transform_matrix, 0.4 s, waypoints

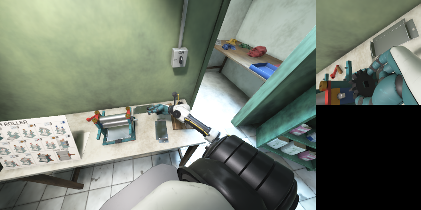R 468 -262 172, 37 92 -14, 77 -39 -51, 27, tips 15 17 124, 15 73 125, 6 45 63, -10 43 56, -22 42 51. Base. Head -34 47. Camera 56 -50 720, 56 -38 -73, -56 -83 0
matrix: 0.524 0.766 0.372 0.468 -0.080 -0.390 0.917 -0.262 0.848 -0.510 -0.143 0.172; gripper: 0.027; thumb: 0.015 0.017 0.124; index: 0.015 0.073 0.125; middle: 0.006 0.045 0.063; ring: -0.010 0.043 0.056; little: -0.022 0.042 0.051
base: 0.000 0.000 0.000
head: -0.594 0.820

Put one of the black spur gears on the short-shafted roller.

matrix: 0.495 0.766 0.410 0.467 -0.228 -0.341 0.912 -0.235 0.838 -0.545 0.006 0.156; gripper: 0.011; thumb: 0.017 0.039 0.120; index: 0.018 0.051 0.120; middle: 0.007 0.044 0.063
base: 0.000 -0.001 -0.001
head: -0.592 0.819
